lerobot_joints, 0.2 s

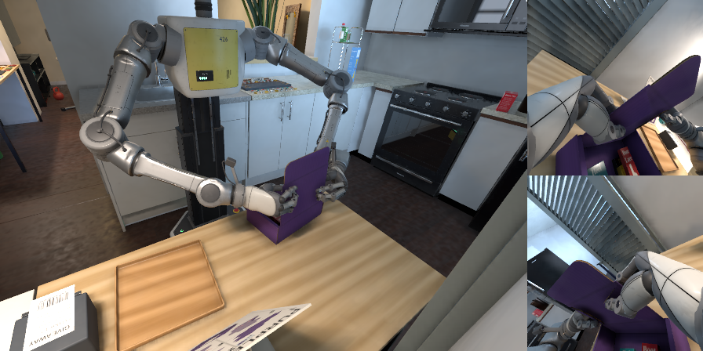R joints 41 39 -66 83 23 12 115, 685 -15 990, -10 98 -17, 100 10 0, 4, tips 15 29 134, 26 48 133, 6 50 135, -12 52 130. L joints 53 50 -97 87 74 33 79, 669 119 930, -3 -98 -18, -100 3 0, 10, tips 14 -25 134, 23 -51 134, 5 -53 134, -11 -53 131. Torso joints 829. Base. Camera 1098 -416 1397, -69 49 -53, 55 83 5
{"right_j1.pos": 40.5, "right_j2.pos": 39.1, "right_j3.pos": -66.4, "right_j4.pos": 83.5, "right_j5.pos": 22.9, "right_j6.pos": 12.1, "right_j7.pos": 115.4, "right_grip.pos": 4, "right_thumb_x.pos": 15.0, "right_thumb_y.pos": 29.0, "right_thumb_z.pos": 134.0, "right_index_x.pos": 25.9, "right_index_y.pos": 47.9, "right_index_z.pos": 133.5, "right_middle_x.pos": 5.8, "right_middle_y.pos": 50.0, "right_middle_z.pos": 134.8, "right_ring_x.pos": -11.7, "right_ring_y.pos": 52.0, "right_ring_z.pos": 130.3, "left_j1.pos": 53.4, "left_j2.pos": 50.5, "left_j3.pos": -96.7, "left_j4.pos": 86.8, "left_j5.pos": 74.0, "left_j6.pos": 33.5, "left_j7.pos": 79.1, "left_grip.pos": 10, "left_thumb_x.pos": 14.4, "left_thumb_y.pos": -25.2, "left_thumb_z.pos": 134.2, "left_index_x.pos": 23.4, "left_index_y.pos": -50.6, "left_index_z.pos": 134.4, "left_middle_x.pos": 5.4, "left_middle_y.pos": -52.8, "left_middle_z.pos": 134.0, "left_ring_x.pos": -10.9, "left_ring_y.pos": -53.5, "left_ring_z.pos": 131.2, "t1.pos": 828.8, "forward.pos": 0.0, "left.pos": 0.0, "turn_left.pos": 0.0}

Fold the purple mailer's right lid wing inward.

{"right_j1.pos": 40.4, "right_j2.pos": 38.8, "right_j3.pos": -66.2, "right_j4.pos": 83.2, "right_j5.pos": 22.9, "right_j6.pos": 12.0, "right_j7.pos": 115.2, "right_grip.pos": 0, "right_thumb_x.pos": 16.0, "right_thumb_y.pos": 57.0, "right_thumb_z.pos": 125.0, "right_index_x.pos": 20.5, "right_index_y.pos": 37.2, "right_index_z.pos": 128.9, "right_middle_x.pos": 5.4, "right_middle_y.pos": 42.3, "right_middle_z.pos": 130.1, "right_ring_x.pos": -11.4, "right_ring_y.pos": 50.5, "right_ring_z.pos": 130.0, "left_j1.pos": 52.9, "left_j2.pos": 51.4, "left_j3.pos": -96.7, "left_j4.pos": 87.9, "left_j5.pos": 73.7, "left_j6.pos": 33.7, "left_j7.pos": 78.7, "left_grip.pos": 31, "left_thumb_x.pos": 13.4, "left_thumb_y.pos": -20.2, "left_thumb_z.pos": 133.2, "left_index_x.pos": 25.4, "left_index_y.pos": -75.6, "left_index_z.pos": 132.4, "left_middle_x.pos": 5.4, "left_middle_y.pos": -70.8, "left_middle_z.pos": 135.0, "left_ring_x.pos": -10.9, "left_ring_y.pos": -68.5, "left_ring_z.pos": 131.2, "t1.pos": 828.7, "forward.pos": 0.0, "left.pos": 0.0, "turn_left.pos": 0.0}
